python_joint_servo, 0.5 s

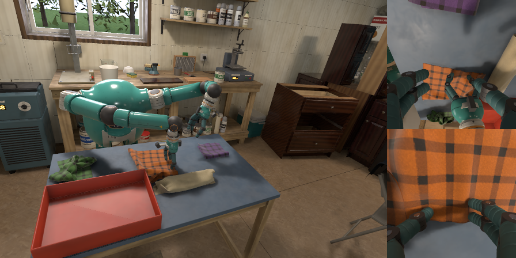R joints 133 0 -80 39 105 -92 -111, 488 205 21, -11 0 -99, -99 4 11, 52, tips 0 -36 145, 12 33 147, -12 33 147. L joints 114 108 -64 104 -52 92 30, 447 344 164, 1 -37 -93, 100 2 0, 67, tips 0 43 146, 12 -41 147, -12 -41 147. Torso joints 321. Base. Camera 1330 -113 689, -79 40 -46, 40 91 11
right.servo_j([2.317, 0.008, -1.399, 0.679, 1.826, -1.608, -1.943])
right.gripper.move(0.052)
right.move_thumb(0.000, -0.036, 0.145)
right.move_index(0.012, 0.033, 0.147)
right.move_middle(-0.012, 0.033, 0.147)
left.servo_j([1.987, 1.877, -1.125, 1.812, -0.914, 1.598, 0.531])
left.gripper.move(0.067)
left.move_thumb(0.000, 0.043, 0.146)
left.move_index(0.012, -0.041, 0.147)
left.move_middle(-0.012, -0.041, 0.147)
torso.move(0.321)
base.move(0.000, 0.000, 0.000)

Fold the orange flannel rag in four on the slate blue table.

right.servo_j([2.312, -0.003, -1.398, 0.653, 1.828, -1.612, -1.961])
right.gripper.move(0.044)
right.move_thumb(0.000, -0.031, 0.146)
right.move_index(0.012, 0.029, 0.146)
right.move_middle(-0.012, 0.029, 0.146)
left.servo_j([1.987, 1.876, -1.125, 1.811, -0.914, 1.598, 0.530])
left.move_index(0.012, -0.042, 0.147)
